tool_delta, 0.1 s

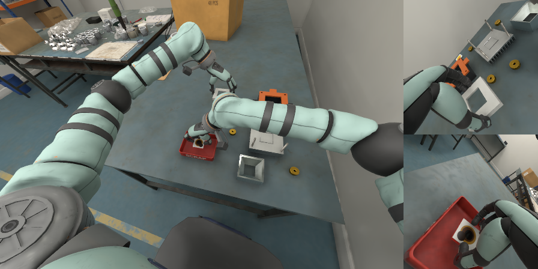R -56 430 253, 0 100 0, -97 0 26, 22, tips 13 15 91, 14 62 92, 5 38 53. L 40 353 429, 0 100 0, -96 0 28, 55, tips 12 -6 104, 18 -74 105, 3 -74 105. Base. Camera 464, -9 83 56, 99 11 0

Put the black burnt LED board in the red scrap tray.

R501500520500500500484t500507498i501493498m500500500 L500500500500500500485t501487500i500508500m500506499 B500500500
